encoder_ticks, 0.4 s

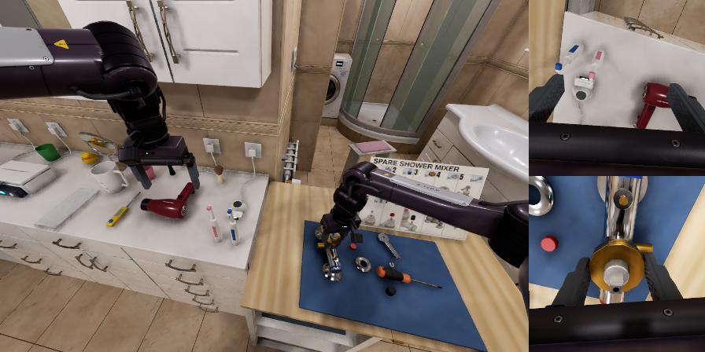R joints 78 45 -95 85 -76 -7 120, 510 -245 109, 0 0 -100, -17 99 0, 55. L joints 144 35 -133 101 -76 39 144, 486 225 401, 0 0 -100, 0 100 0, 110. Torso joints 832. Base. Camera 141 0 731, 75 0 -66, 0 -100 0
2937,2558,968,3019,1186,1965,3416,55,3683,2449,535,3194,1182,2495,3685,110,832,0,0,2048

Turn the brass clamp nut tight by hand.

2935,2558,975,3022,1179,1961,3454,45,3685,2451,536,3197,1181,2495,3686,110,833,0,0,2048
